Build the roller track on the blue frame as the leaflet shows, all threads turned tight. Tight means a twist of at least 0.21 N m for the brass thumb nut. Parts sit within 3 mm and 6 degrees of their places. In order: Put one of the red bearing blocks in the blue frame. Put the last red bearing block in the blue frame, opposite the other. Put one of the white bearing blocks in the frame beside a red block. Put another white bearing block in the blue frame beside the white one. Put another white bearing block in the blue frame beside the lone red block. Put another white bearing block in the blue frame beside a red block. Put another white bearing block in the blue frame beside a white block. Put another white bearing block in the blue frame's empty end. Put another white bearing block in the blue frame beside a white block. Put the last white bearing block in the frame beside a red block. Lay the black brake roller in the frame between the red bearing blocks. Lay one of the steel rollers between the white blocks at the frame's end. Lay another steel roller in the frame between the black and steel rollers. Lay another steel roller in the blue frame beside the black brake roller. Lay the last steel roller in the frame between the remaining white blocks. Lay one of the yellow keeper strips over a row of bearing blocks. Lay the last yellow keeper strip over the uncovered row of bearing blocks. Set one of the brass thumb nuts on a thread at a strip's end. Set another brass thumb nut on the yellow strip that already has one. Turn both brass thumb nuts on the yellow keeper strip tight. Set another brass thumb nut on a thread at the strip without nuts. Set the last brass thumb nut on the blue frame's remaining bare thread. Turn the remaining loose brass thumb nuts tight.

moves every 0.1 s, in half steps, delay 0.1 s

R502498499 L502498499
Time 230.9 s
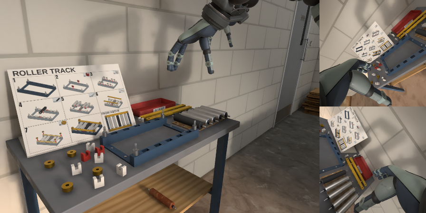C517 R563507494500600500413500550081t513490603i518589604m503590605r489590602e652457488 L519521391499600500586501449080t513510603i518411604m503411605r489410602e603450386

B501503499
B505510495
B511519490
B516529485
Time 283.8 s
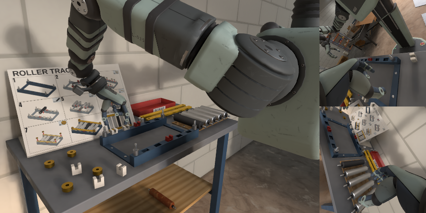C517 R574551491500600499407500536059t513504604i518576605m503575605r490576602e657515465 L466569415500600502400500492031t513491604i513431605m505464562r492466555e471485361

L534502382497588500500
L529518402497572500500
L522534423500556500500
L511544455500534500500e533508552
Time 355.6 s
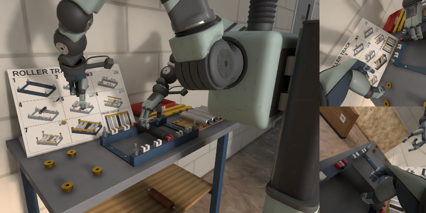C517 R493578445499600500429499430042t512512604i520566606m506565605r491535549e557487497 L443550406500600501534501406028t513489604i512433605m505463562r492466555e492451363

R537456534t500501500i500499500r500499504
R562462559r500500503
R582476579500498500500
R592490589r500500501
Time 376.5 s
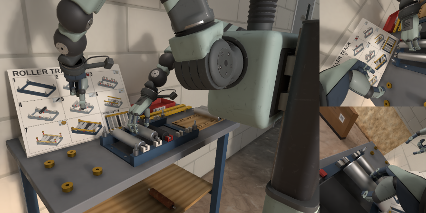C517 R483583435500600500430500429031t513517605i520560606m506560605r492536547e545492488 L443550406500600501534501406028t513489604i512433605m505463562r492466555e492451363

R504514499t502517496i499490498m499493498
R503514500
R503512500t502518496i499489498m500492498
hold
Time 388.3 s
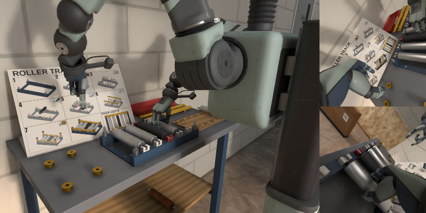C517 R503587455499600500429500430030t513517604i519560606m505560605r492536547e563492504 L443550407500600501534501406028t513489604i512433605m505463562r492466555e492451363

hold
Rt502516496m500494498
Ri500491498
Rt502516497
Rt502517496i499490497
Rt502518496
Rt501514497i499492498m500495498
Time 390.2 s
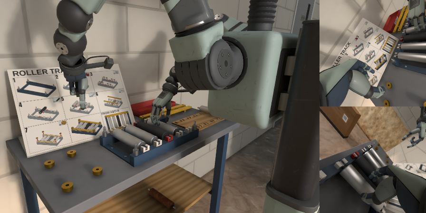C517 R503579455499600501429500430042t512511605i520565606m505568605r492536547e566487504 L443550406500600501534501406028t513489604i512433605m505463562r492466555e492451363

R535456533t500501500r500499504e557472511
R558460555r500499505e585478523
R578474575e605490528
R589488586r500499504e613502528
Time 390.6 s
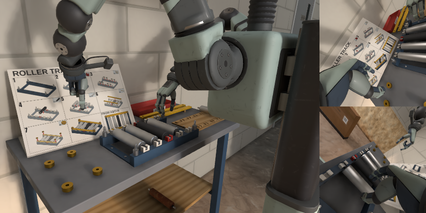C517 R511569463499600501429500430041t512512605i520566606m505566605r492534553e584481508 L443550406500600501534501406028t513489604i512433605m505463562r492466555e492451363

R593498591
R593500591
R592500589
R592500589500498497500
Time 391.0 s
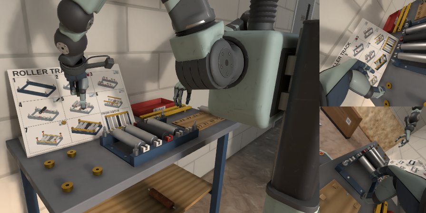C517 R528569481499600501428500430041t512512605i520566606m505566605r492534556e603482511 L444550407500600501534501406028t513489604i512433605m505463562r492466555e492451363

R592500589
R590500591e582526486
R592500592
R590502591
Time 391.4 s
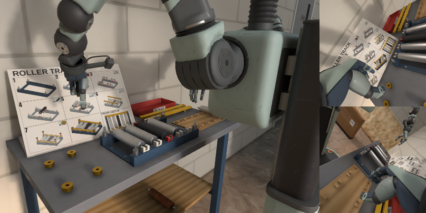C517 R550569502499600500429500430041t512512605i520566606m505566605r492534556e628489508 L444550407500600501534501406028t513489604i512433605m505463562r492466555e492451363

R586512586501498499500
R576526576
R555548555
R534560534
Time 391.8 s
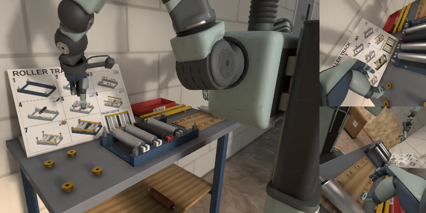C517 R565572517499600500430499429041t512512605i520566606m505566605r492534556e633491506 L444550407500600501534501406028t513489604i512433605m505463562r492466555e492451363

R517554514
R507536504
R501518499
hold
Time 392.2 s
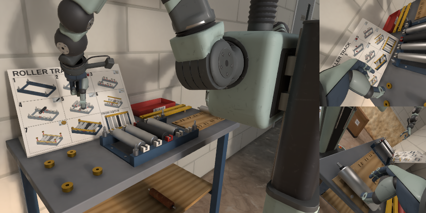C517 R570583522500600500430500429041t512512605i520566606m505566605r492534556e630494509 L444550407500600501534500406028t513489604i512433605m505463562r492466555e492451363

hold
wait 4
R500498497
R499498496
hold
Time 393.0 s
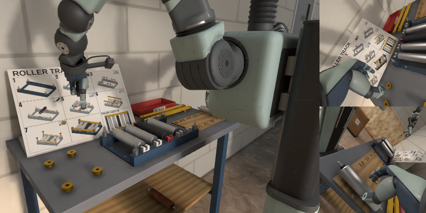C517 R569583522500600501430500429041t512512605i520566606m505566605r492534556e630494509 L444550407500600501534501406028t513489604i512433605m505463562r492466555e492451363

hold
hold
R506504497
R508510497499500499500
R507522499
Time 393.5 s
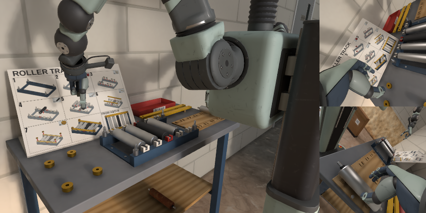C517 R570584522500600501430501429041t512512605i520566606m505566605r492534556e630494509 L444550407500600501534501406028t513489604i512433605m505463562r492466555e492451363

R503530500
R501528499
R501520496
hold
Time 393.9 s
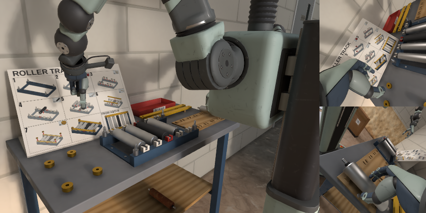C517 R570589522501600500430500429041t512512605i520566606m505566605r492534556e628496510 L444550407500600501534501406028t513489604i512433605m505463562r492466555e492451363

hold
R501498499
hold
Rt500502500i500498500m500499501
Rt500505500i500494500m500496500
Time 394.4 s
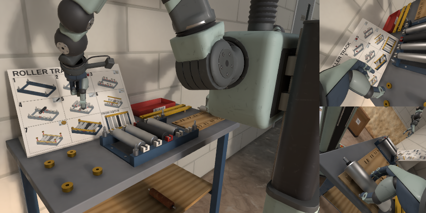C517 R570591522501600500430500429041t512512605i520566606m505566605r492534556e628497510 L444550407500600501534501406028t513489604i512433605m505463562r492466555e492451363

Rm500495500
Rt500505500i500495500m500495500
Rt500501500i500498500m500499500
Rt501513497i499492498m500495498r500500499
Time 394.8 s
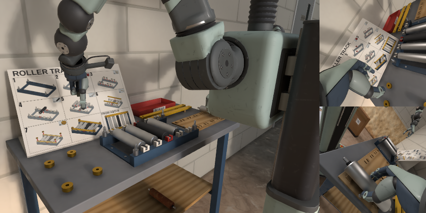C517 R570591522501600500430500429033t512516605i520562606m505562605r492534556e628497511 L444550407500600501534501406028t513489604i512433605m505463562r492466555e492451363

Rt502525492i498487496m500489496r500500497
Rt503532489i498483495m499486495
R500496497t503530489
R500484497i498482495m499485495r500500498
R499468499t503528491i498483496m500486496r500500498e513494493
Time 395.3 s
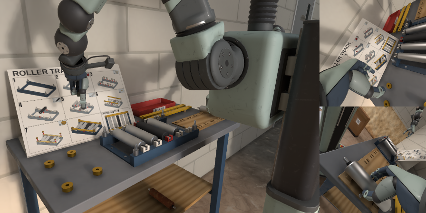C517 R570590522501600500430500429030t512519604i520561605m505561605r492534553e628497510 L444550407500600501534500406028t513489604i512433605m505463562r492466555e492451363

R500440497t503525492i499485496m500488496r500500498
R497414494t502522493i499487497m500490497r500500498
R483402480t502518496i499490498m500492498r500500498
R463410460t501513497i499492498m500495498r500500498
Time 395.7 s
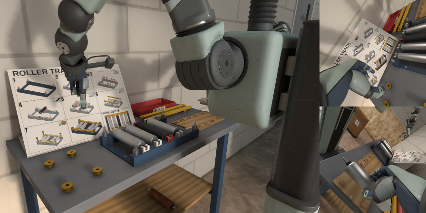C517 R570577521501600500429500429030t512518604i520560605m505561605r492534550e632493507 L444550407500600501534501406028t513489604i512433605m505463562r492466555e492451363

R439440436t501510498i499493499m500496499r500501498
R419470419t501510498i499494499
R410488409t501512498
R407494407t502516496i499491498m499493498r500501499
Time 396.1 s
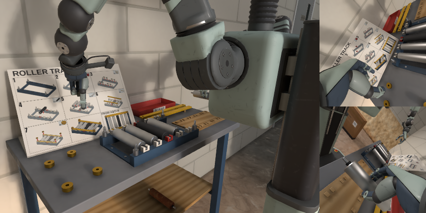C517 R553566505501600500430501429031t512517604i520561606m506561605r492535548e628487506 L444550407500600501534500406028t513489604i512433605m505463562r492466555e492451363

R407498404t502518496i499490498m499492498
R407498404r500501499e411484518
R407498404t502519495m500492497
R407498404t502518495
